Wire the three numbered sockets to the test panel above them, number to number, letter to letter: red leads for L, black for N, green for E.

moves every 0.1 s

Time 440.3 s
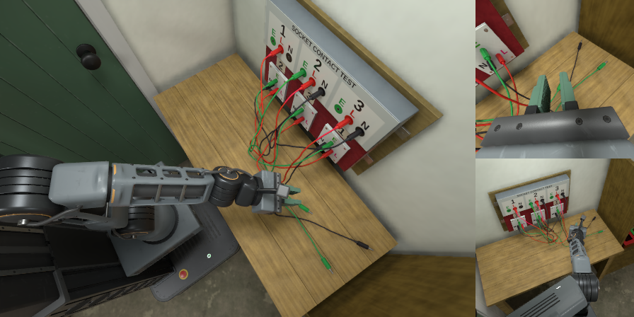C569 R526651279588546494493499400019e409586273

R519554481501507504500
R517553495
R513547508501502501500
R511534516
R509520516
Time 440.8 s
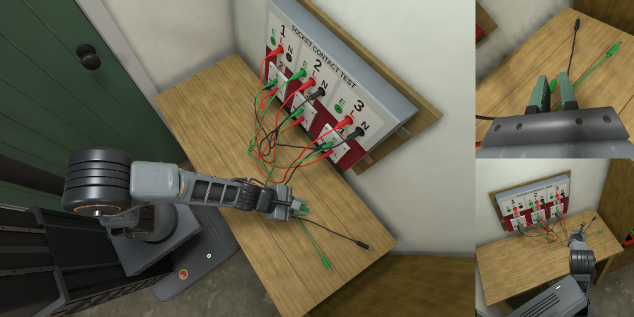C569 R535677278586550488486500401019e435589276

R505510511
hold
hold
hold
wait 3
R501499499
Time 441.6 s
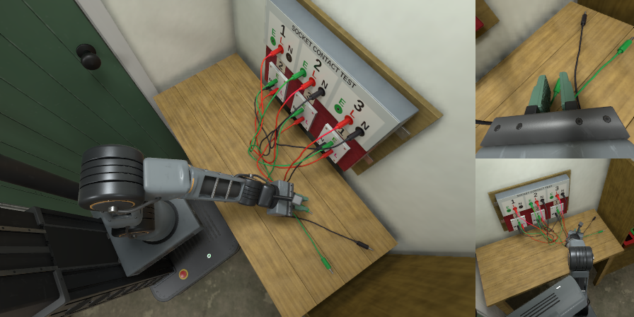C569 R536680281586550488487500401019e438591278

hold
hold
hold
R500510503500499500509
R501519506
R503524504500498500500
